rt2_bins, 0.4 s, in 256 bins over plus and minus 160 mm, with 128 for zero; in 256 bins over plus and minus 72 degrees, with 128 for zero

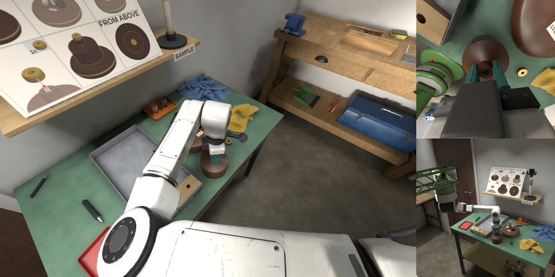R 729 -79 82, 0 0 -100, 83 -55 0, 33. Base. Head -40 53. Camera 499 148 634, 46 -38 -80, -64 -77 0

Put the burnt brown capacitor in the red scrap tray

0 128 128 128 128 128 128 121 128 128 128 128 128
